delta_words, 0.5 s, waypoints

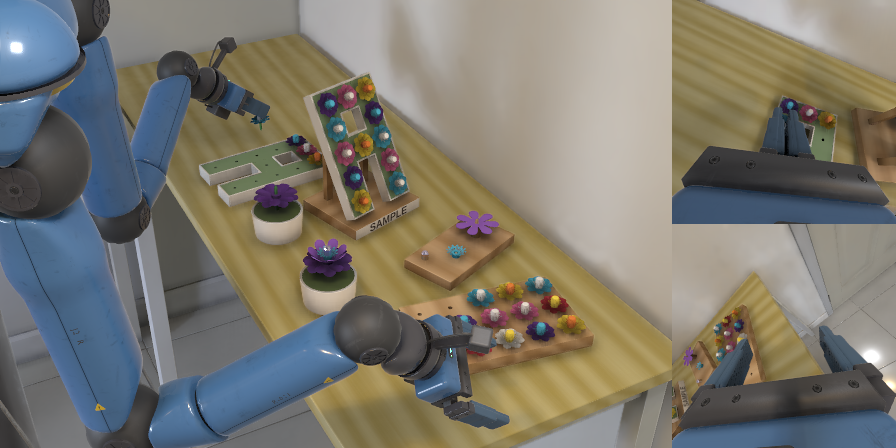R 177 793 825, 69 65 30, 5 38 -92, 94. L -170 799 1621, 59 61 52, 66 0 -75, 8. Base. Camera 922, -1 55 83, 100 2 0

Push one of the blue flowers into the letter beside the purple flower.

R right 0 L left 1 down 3 away 3 ccw 1 open 1 B500500500
